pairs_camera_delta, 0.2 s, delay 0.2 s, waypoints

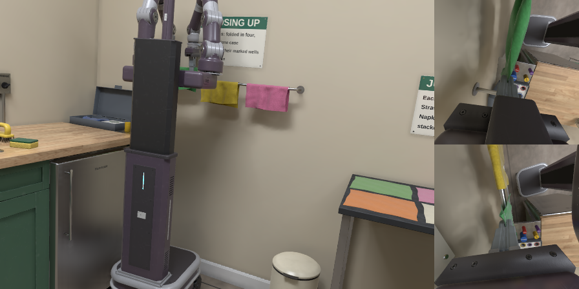R -148 -445 2082, -6 97 25, -43 21 -88, 3. L -295 -471 2150, -5 97 25, -43 20 -88, 2. Base. Camera 1270, 9 -98 -18

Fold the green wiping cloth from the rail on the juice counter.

R: position x=+0 y=-37 z=-14 rotation rx=+8.0 ry=+1.3 rz=-3.6 grip=+2 | L: position x=+0 y=-37 z=-14 rotation rx=+7.8 ry=+1.4 rz=-3.5 grip=+1 | base forward=+0 left=+0 turn_left=+0.0
